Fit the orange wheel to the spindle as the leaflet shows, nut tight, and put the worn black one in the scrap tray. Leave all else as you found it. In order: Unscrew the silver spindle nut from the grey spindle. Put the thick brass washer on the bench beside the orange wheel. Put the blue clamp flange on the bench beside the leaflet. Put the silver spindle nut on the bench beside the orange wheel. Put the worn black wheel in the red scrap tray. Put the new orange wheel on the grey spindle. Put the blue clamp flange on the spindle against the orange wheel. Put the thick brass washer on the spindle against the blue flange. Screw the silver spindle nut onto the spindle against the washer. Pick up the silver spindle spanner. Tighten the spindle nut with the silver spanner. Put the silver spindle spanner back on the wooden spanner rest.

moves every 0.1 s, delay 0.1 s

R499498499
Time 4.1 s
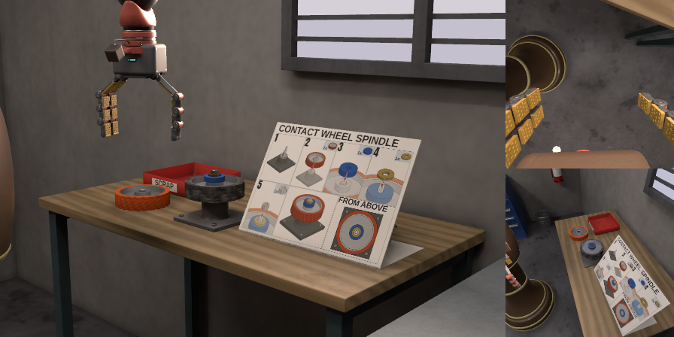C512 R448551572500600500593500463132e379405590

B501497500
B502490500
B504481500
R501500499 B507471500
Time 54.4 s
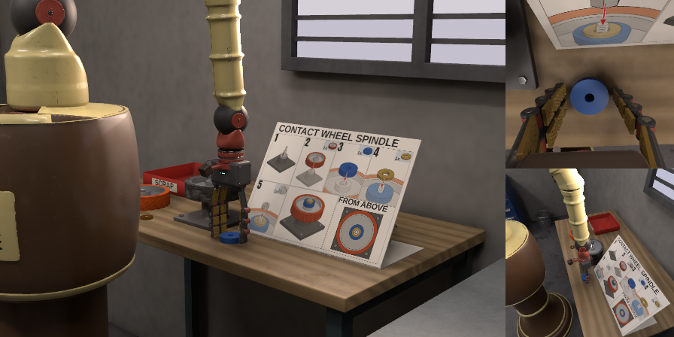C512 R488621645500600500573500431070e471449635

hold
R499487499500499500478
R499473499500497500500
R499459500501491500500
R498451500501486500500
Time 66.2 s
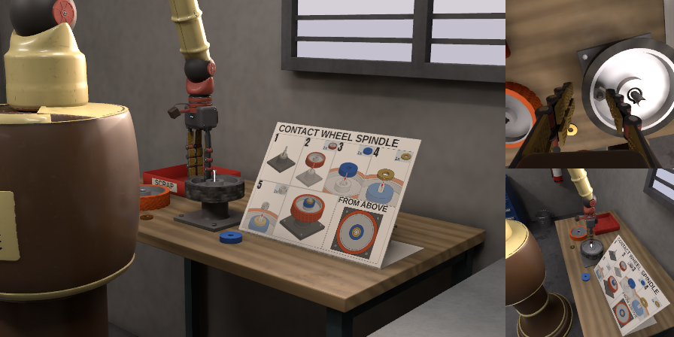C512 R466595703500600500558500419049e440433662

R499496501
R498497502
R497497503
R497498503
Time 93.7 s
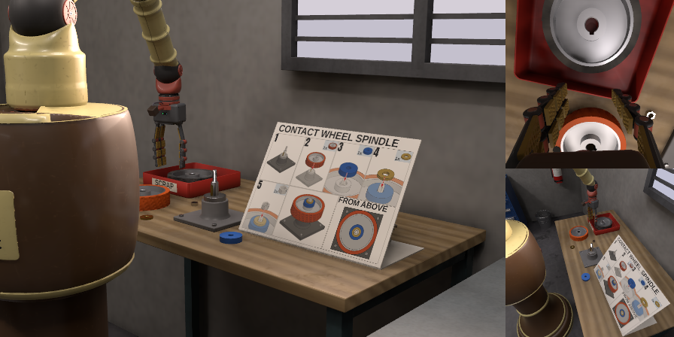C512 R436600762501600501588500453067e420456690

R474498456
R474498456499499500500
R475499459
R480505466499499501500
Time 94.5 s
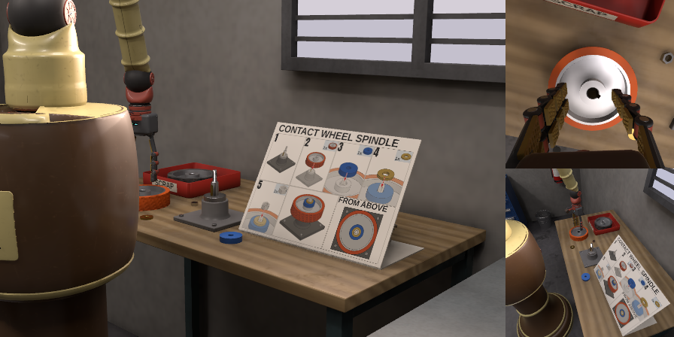C512 R420605735500600500590500455067e411444682

hold
hold
hold
R501506494
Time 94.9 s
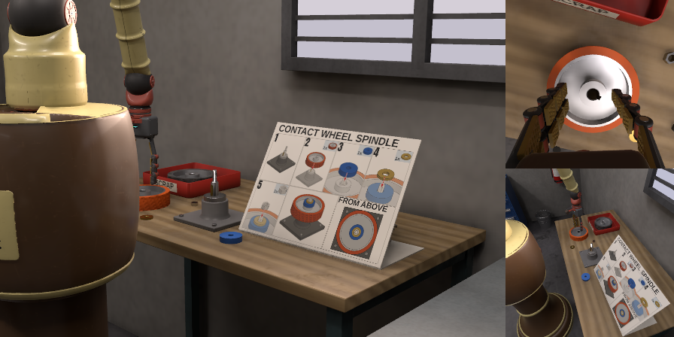C512 R420606735500600500590500455067e411445683

R502513491
R502515491
R501512496
R500510498
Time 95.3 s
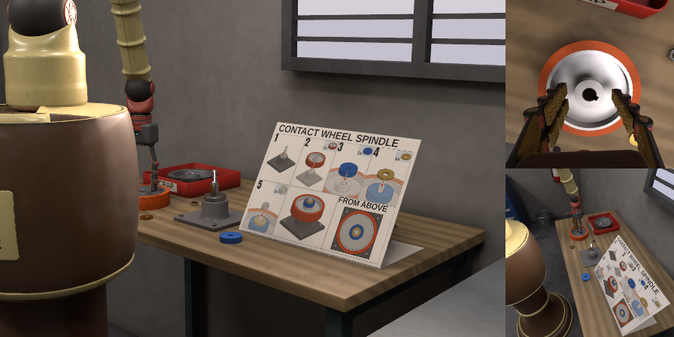C512 R420611732500600500589500455067e412449684

R500508499
R500504499
hold
hold
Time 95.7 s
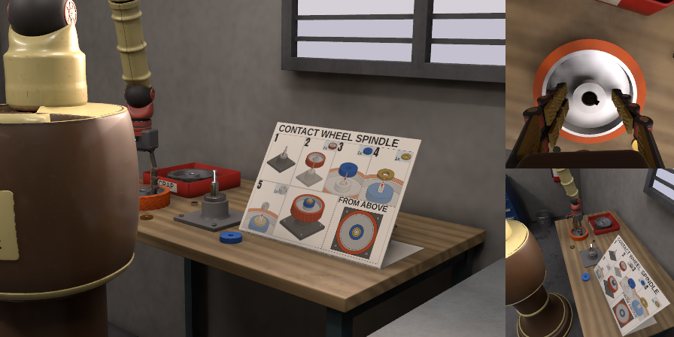C512 R420615732500600500590500455067e412452685

R501498498501500500470
hold
hold
hold
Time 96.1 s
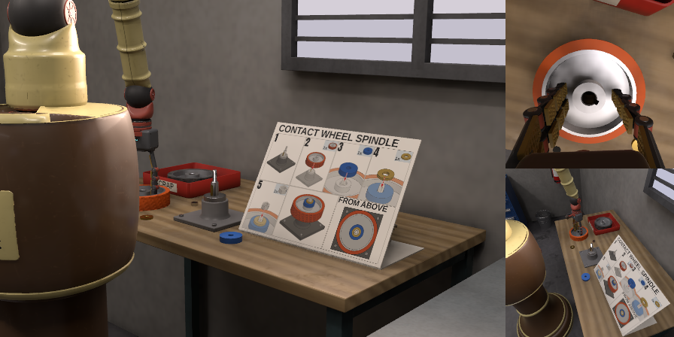C512 R420615732500600501589500455066e412452685

R500498499
hold
hold
hold
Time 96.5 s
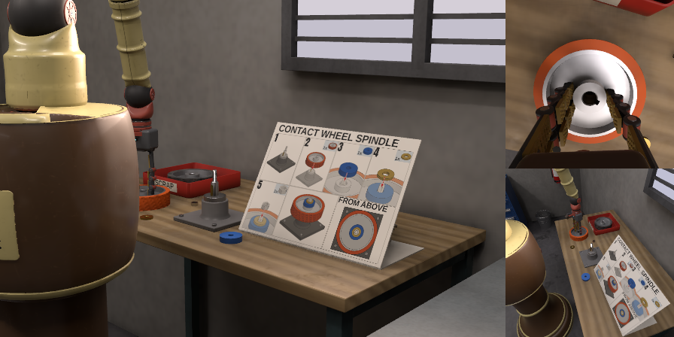C512 R420615732500600501590500455047e412452685

hold
hold
hold
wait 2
R501486499
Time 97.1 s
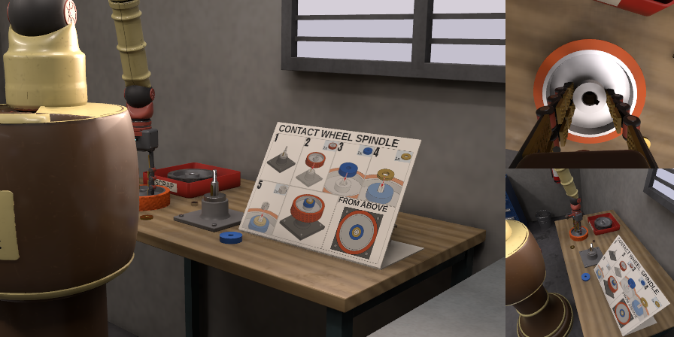C512 R420615732500600501590500456046e412452685

R501473499500502500500
R501457501500508500500
R500445500500514500500
R500440500500517500500
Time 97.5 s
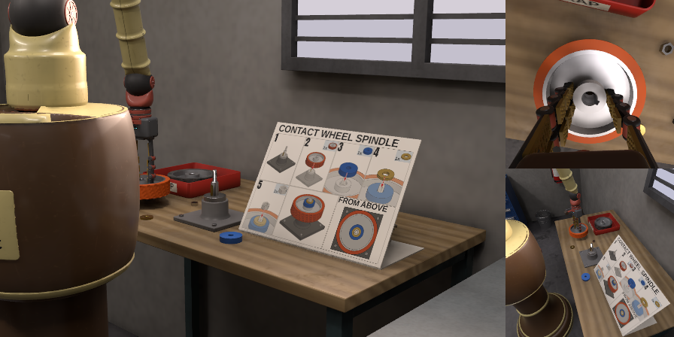C512 R420603732500600500586500448046e412444682

R502440498500518500500
R508443494500519500500
R516447490500521500500
R527457480500523500500
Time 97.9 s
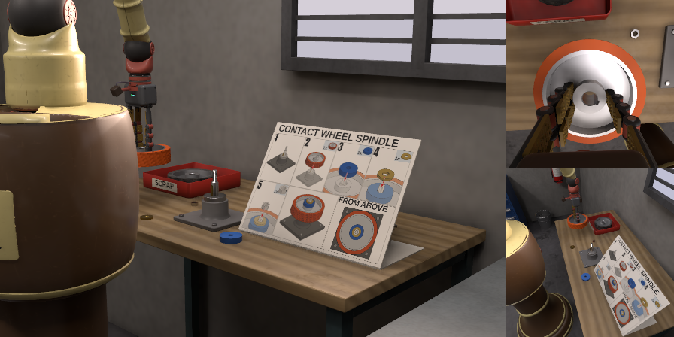C512 R422580730500600501568500427046e410427671

R536469473500523500500
R541481468500521500500
R543490466499519500500
R543495466499518500500
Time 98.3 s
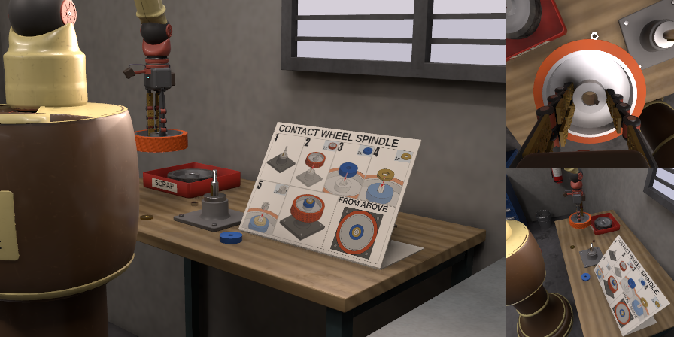C512 R437570719500600501541501409046e417417660

R543497466500518499500
R544496466500518499500
R544496464500517500500
R544495465500517500500
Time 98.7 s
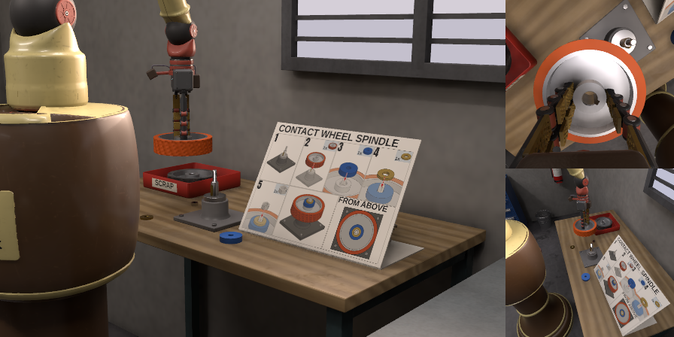C512 R456570705499600501516501401046e426415653

R543497466499518499500
R538501470499517499500
R531506476500515499500
R518511486500511499500
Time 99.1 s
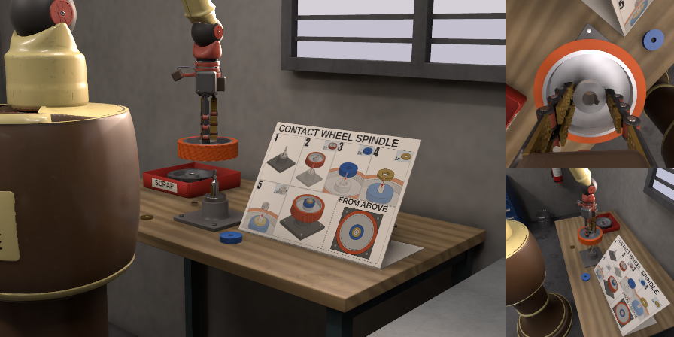C512 R473572691499600500491500400046e436415646

R506515495500508499500
R499516500
R498514501
R499511500
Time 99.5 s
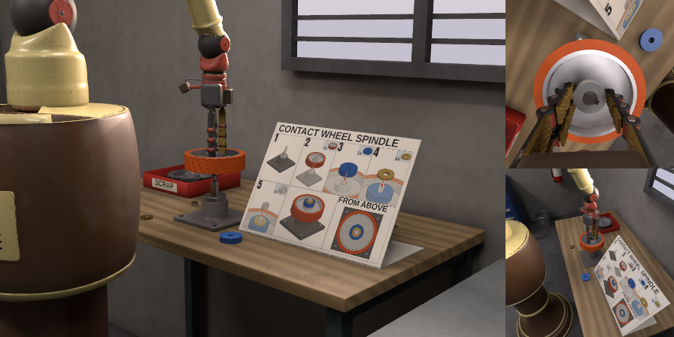C512 R476579689500600500481500402046e441419647

R499510499500500500500
R499509499
R499508499
R499504499
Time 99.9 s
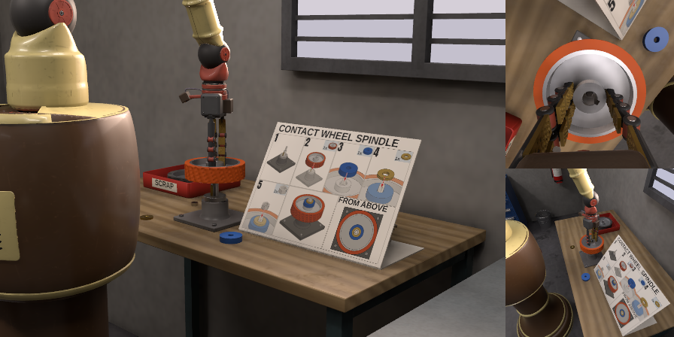C512 R476586689500600500481500402046e443424650

hold
hold
hold
hold
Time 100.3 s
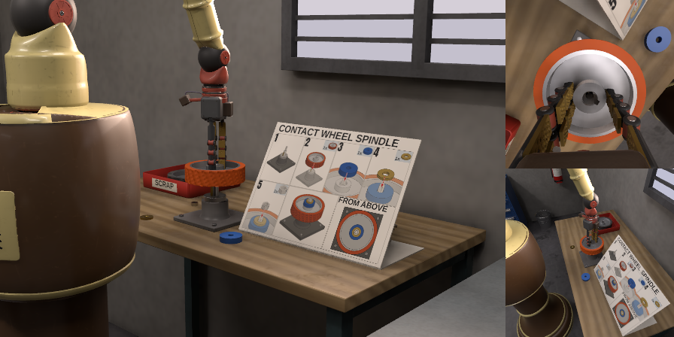C512 R476587689500600500481500402046e444425651

hold
R498496500
R497496501
hold
hold
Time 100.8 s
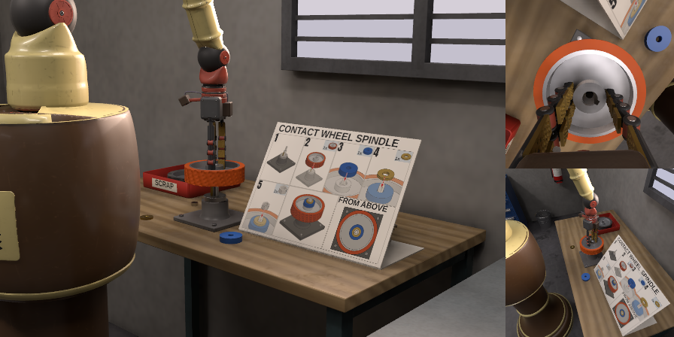C512 R476587690500600500481500402046e444425651

hold
R499497499
R499499499500501500500
R499501499500502500500
